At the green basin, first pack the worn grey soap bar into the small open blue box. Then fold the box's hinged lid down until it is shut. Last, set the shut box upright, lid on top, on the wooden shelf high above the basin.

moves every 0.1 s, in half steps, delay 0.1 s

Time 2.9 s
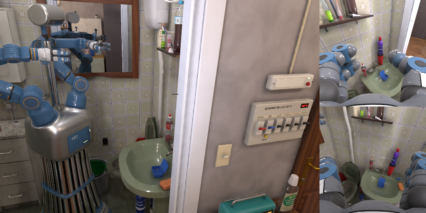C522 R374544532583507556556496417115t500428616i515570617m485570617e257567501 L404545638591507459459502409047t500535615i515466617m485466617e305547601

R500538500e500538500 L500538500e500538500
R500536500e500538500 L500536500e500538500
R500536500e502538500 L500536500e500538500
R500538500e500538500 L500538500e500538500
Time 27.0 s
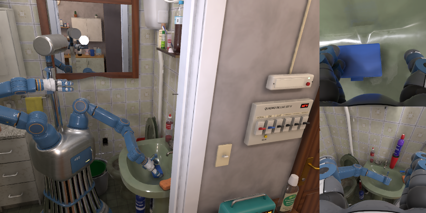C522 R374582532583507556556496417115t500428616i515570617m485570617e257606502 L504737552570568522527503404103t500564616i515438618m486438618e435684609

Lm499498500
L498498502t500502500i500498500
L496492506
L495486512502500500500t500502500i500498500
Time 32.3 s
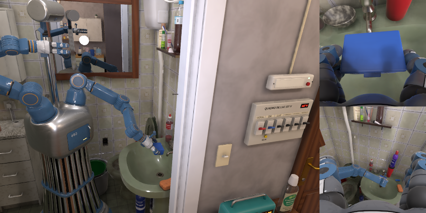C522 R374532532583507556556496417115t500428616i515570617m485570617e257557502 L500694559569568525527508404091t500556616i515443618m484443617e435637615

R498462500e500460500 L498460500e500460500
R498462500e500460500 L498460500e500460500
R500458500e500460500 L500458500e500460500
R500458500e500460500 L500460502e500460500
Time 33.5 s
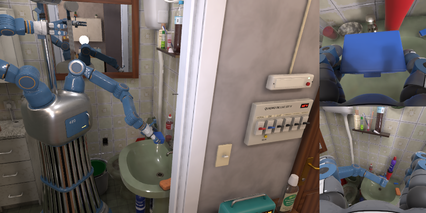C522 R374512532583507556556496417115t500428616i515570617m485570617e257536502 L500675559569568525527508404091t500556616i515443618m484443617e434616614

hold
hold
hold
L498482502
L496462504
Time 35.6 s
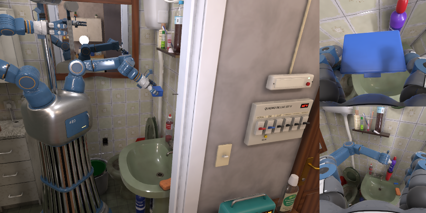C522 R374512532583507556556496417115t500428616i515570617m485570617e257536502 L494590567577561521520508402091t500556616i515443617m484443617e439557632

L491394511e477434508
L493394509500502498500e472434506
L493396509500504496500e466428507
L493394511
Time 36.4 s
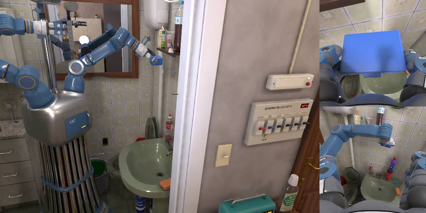C522 R374512532583507556556496417115t500428616i515570617m485570617e257536502 L492544572580557519518507402091t500556616i515443617m484443617e427531634

L535440541500488498500
L541458541500486498500
L535472533502488498500
L522482522502492498500
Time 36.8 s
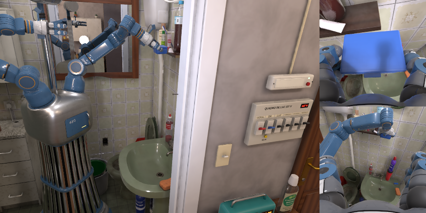C522 R374512532583507556556496417115t500428616i515570617m485570617e257536502 L500532581578557526527507404091t500556616i515443617m484443617e426529631

L509490511500496500500
Lm502510501
hold
L500500500
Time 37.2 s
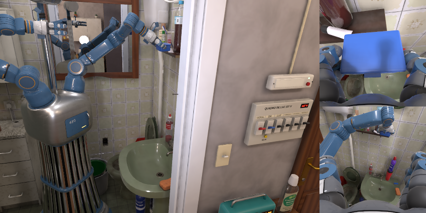C522 R374512532583507556556496417115t500428616i515570617m485570617e257536502 L502530583577557528530507405091t500556616i515443617m484443617e426528630

L502500500
L514500505
L529500512
L544502519498500500500
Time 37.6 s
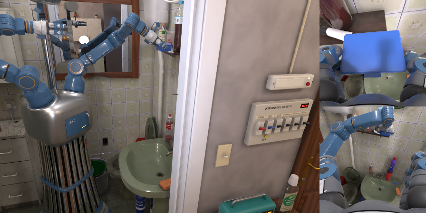C522 R374512532583507556556496417115t500428616i515570617m485570617e257536502 L504530584577557528530507405091t500556616i515443617m485443617e426529630

L558502524
L564502525498500498500
L564504525498500498500
L558506524498502500500
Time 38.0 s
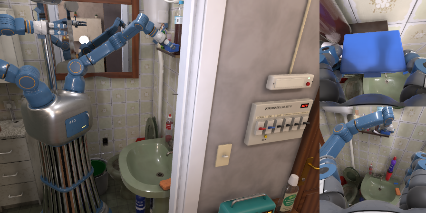C522 R374512532583507556556496417115t500428616i515570617m485570617e257536502 L517531589577557528530506405091t500556616i515443617m485443617e429532627

L550510520
L531514512
L515518507
L506512504
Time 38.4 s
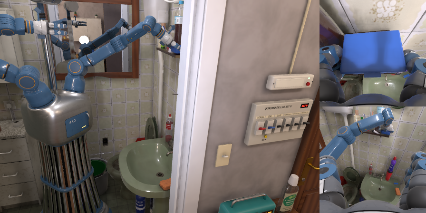C522 R374512532583507556556496417115t500428616i515570617m485570617e257536502 L527534592577558526529505404091t500556616i515443617m485443617e431536624

hold
L498498500
hold
hold
hold
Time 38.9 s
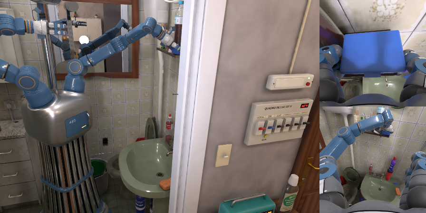C522 R374512532583507556556496417115t500428616i515570617m485570617e257536502 L527535592577558527529505404091t500556616i515443617m485443617e432536624

hold
L498496500
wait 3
L500502502
L500506502
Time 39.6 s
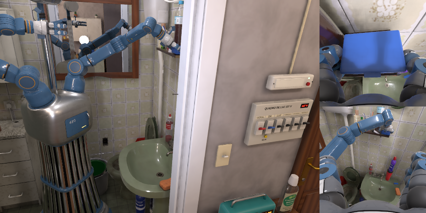C522 R374512532583507556556496417115t500428616i515570617m485570617e257536502 L527535592577558527529505404091t500556616i515443617m485443617e432536624

L498508500
L498508500
L498508500
L500510500
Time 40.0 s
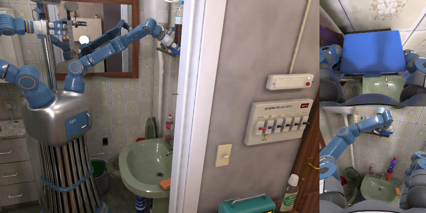C522 R374512532583507556556496417115t500428616i515570617m485570617e257536502 L527536592577557526529505404091t500556616i516443617m485443617e432536625

L500498500
hold
L502500500500500500500
hold
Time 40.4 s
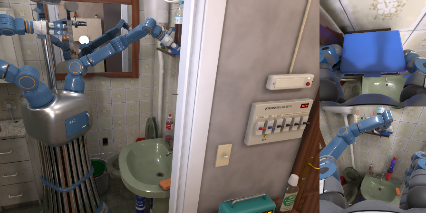C522 R374512532583507556556496417115t500428616i515570617m485570617e257536502 L527536592577558526529505404091t500556616i516443617m485443617e432536625

hold
hold
hold
hold
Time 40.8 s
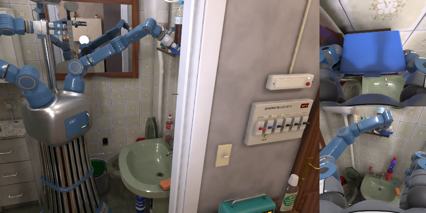C522 R374512532583507556556496417115t500428616i515570617m485570617e257536502 L527536592577558526529504404091t500556616i516443617m485443617e432536625

hold
L500502500
Lt500495501i499505501m500506501
L500502498t500499500i500501500m500501500
Lt500501500i500499500m500499500
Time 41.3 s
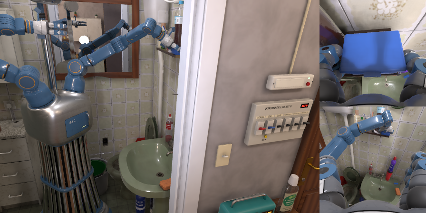C522 R374512532583507556556496417115t500428616i515570617m485570617e257536502 L527536592577558526529504404091t500557616i516443617m485443617e432536625

Lt500502500i500498500m500499500
Lt500502500i500498500m500498500
hold
Lt500502500i499498500m500498500
L500496500
L498494498m500499500
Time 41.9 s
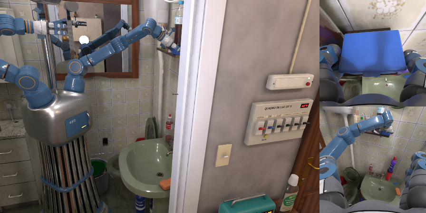C522 R374512532583507556556496417115t500428616i515570617m485570617e257536502 L527536592577558526529505404098t500560616i516440617m485440617e432536624

L496490496t500501500i499500500
L492486495t500501500
L481480493t500501500
L469476490500502500500
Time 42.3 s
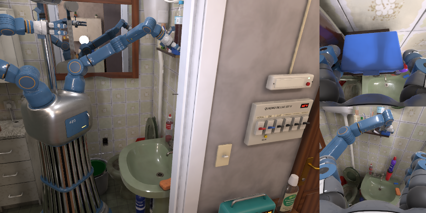C522 R374512532583507556556496417115t500428616i515570617m485570617e257536502 L526534591577558526529505404099t500561616i515439617m485439617e431535624

L455474485500506500500
L440474480500510500500
L426478474500516500500
L420484472500520502500
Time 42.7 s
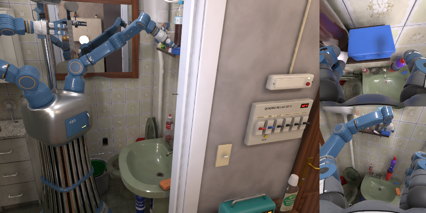C522 R374512532583507556556496417115t500428616i515570617m485570617e257536502 L514528587579557522523505403100t500562616i515439617m485439617e426529631

L428486473500520502500e477484542
L442490478498516500500e484490529
L461492483498512500500
L477496490500508502500
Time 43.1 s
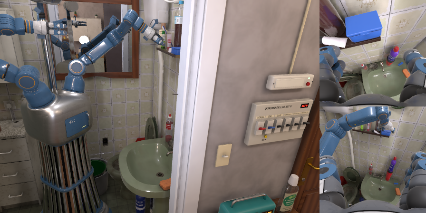C522 R374512532583507556556496417115t500428616i515570617m485570617e257536502 L499526582581557511510504401100t500562616i515439617m485439617e422526639

L490498495
hold
hold
hold
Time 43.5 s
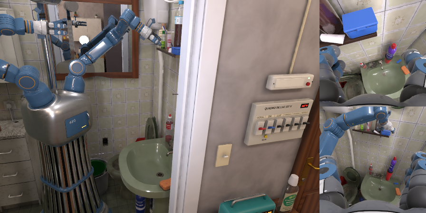C522 R374512532583507556556496417115t500428616i515570617m485570617e257536502 L497526581581558509508505400100t500562616i515439617m485439617e421526639

hold
hold
hold
hold
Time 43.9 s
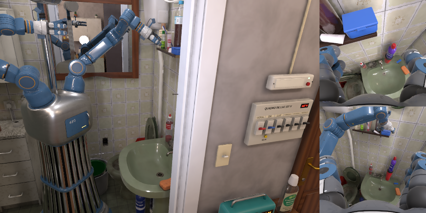C522 R374512532583507556556496417115t500428616i515570617m485570617e257536502 L498526581581558509508505400100t500562616i515439617m485439617e421526639

hold
hold
hold
hold
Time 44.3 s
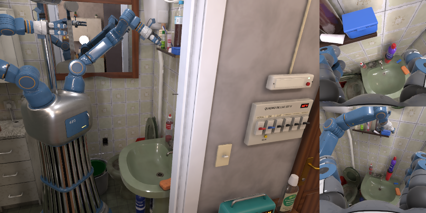C522 R374512532583507556556496417115t500428616i515570617m485570617e257536502 L498526581581558509508505400100t500562616i515439617m485439617e421526639

hold
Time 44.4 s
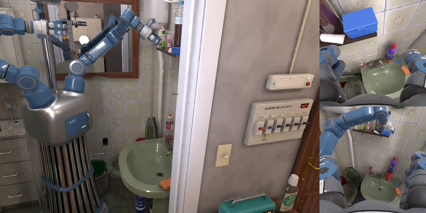C522 R374512532583507556556496417115t500428616i515570617m485570617e257536502 L498526581581558509508505400100t500562616i515439617m485439617e421526639

hold
hold
hold
hold
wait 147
done
